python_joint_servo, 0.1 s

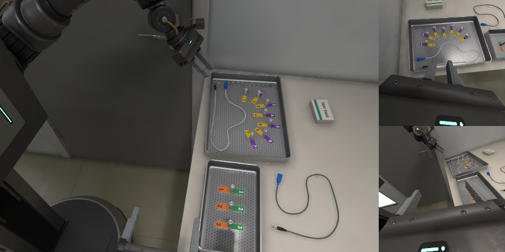R joints 64 34 -51 97 -55 27 -116, 534 -41 203, -9 96 -28, 99 8 -6, 110. L joints 126 10 124 124 69 -22 -53, 515 470 147, 69 -5 -72, -17 -98 -9, 24. Torso joints 707. Camera 630 -228 773, -15 59 -79, 97 24 0
right.servo_j([1.125, 0.602, -0.894, 1.701, -0.961, 0.467, -2.030])
right.gripper.move(0.110)
left.servo_j([2.203, 0.168, 2.157, 2.171, 1.200, -0.383, -0.920])
left.gripper.move(0.024)
torso.move(0.707)

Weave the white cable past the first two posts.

right.servo_j([1.125, 0.602, -0.894, 1.701, -0.961, 0.468, -2.030])
left.servo_j([2.083, 0.205, 2.239, 2.026, 1.179, -0.483, -0.786])
